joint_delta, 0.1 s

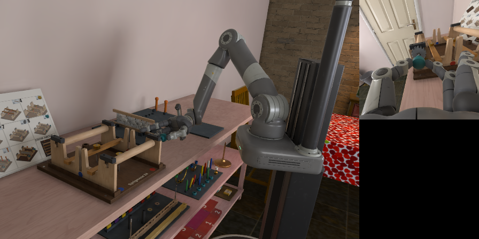R joints 64 47 28 133 46 79 -87, 471 34 112, 43 90 -9, 86 -43 -25, 26, tips 0 -27 175, 30 106 172, 0 23 177, -30 96 176. Torso joints 720. Base. Camera 374 1137 543, 4 -95 -30, -99 -7 9

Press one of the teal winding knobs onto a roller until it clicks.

R500499500501501499500485t500527489i500502499m500459478r500500500 B500500500
